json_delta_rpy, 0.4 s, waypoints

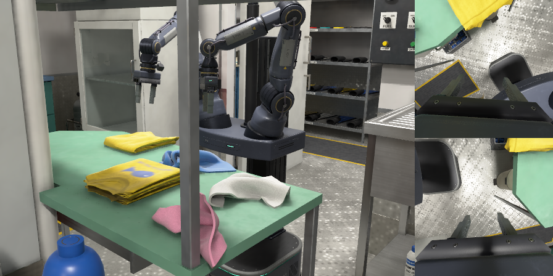R 380 -243 963, 17 0 -99, 99 0 17, 62. L 347 91 964, 12 6 -99, -58 -80 -12, 89. Base. Camera 1478 1174 1267, -70 -67 -26, -69 72 0

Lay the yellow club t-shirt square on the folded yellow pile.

{"right": {"position": {"x": 11.8, "y": 29.9, "z": -8.9}, "rotation": {"roll": 0.0, "pitch": -10.3, "yaw": 0.4}, "grip": 0.60}, "left": {"position": {"x": 13.5, "y": -0.1, "z": -7.3}, "rotation": {"roll": 5.3, "pitch": -6.7, "yaw": -11.7}, "grip": 0.77}, "base": {"forward": -0.5, "left": 0.1, "turn_left": 0.0}}
